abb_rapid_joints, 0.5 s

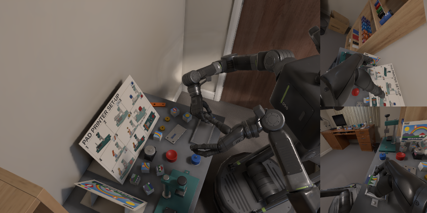R joints 17 51 -14 108 104 -81 -9, 332 -198 884, -52 44 -73, 65 76 0, 17, tips 15 24 124, 15 67 125, 6 45 63, -10 43 56, -22 42 51. L joints 92 36 -66 126 -143 90 -13, 512 48 1199, 65 -72 -23, -65 -69 32, 96, tips 15 12 123, 21 -106 124, 4 -106 125, -13 -107 122, -28 -104 102. Torso joints 277. Base. Camera 753 460 1903, -16 -61 -77, -96 28 -3
T_ROB_R: MoveAbsJ [16.9,50.8,-14.2,108.1,104.0,-81.2,-8.5], vmax, fine, tool0;
T_ROB_R: g_MoveTo 16.9;
T_ROB_R: Set_thumb [14.7,23.8,124.0];
T_ROB_R: Set_index [14.8,66.8,124.9];
T_ROB_R: Set_middle [6.4,44.8,62.6];
T_ROB_R: Set_ring [-10.1,42.6,55.7];
T_ROB_R: Set_little [-22.1,42.1,50.6];
T_ROB_L: MoveAbsJ [92.4,36.2,-66.3,125.8,-142.6,89.9,-13.4], vmax, fine, tool0;
T_ROB_L: g_MoveTo 96.0;
T_ROB_L: Set_thumb [15.0,12.0,123.1];
T_ROB_L: Set_index [21.1,-105.6,124.2];
T_ROB_L: Set_middle [3.9,-106.2,125.3];
T_ROB_L: Set_ring [-12.6,-106.9,121.5];
T_ROB_L: Set_little [-28.2,-104.4,102.2];
Set_torso [277.4];
Set_base [0.0,0.0,0.0];

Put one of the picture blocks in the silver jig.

T_ROB_R: MoveAbsJ [16.4,50.0,-15.0,106.1,103.1,-81.1,-11.2], vmax, fine, tool0;
T_ROB_R: g_MoveTo 1.8;
T_ROB_R: Set_thumb [19.4,61.1,108.6];
T_ROB_R: Set_index [21.5,31.4,108.5];
T_ROB_R: Set_middle [6.4,44.8,62.5];
T_ROB_R: Set_ring [-10.3,42.8,55.6];
T_ROB_R: Set_little [-21.7,42.1,50.5];
T_ROB_L: MoveAbsJ [92.4,36.2,-66.3,125.8,-142.7,89.8,-13.5], vmax, fine, tool0;
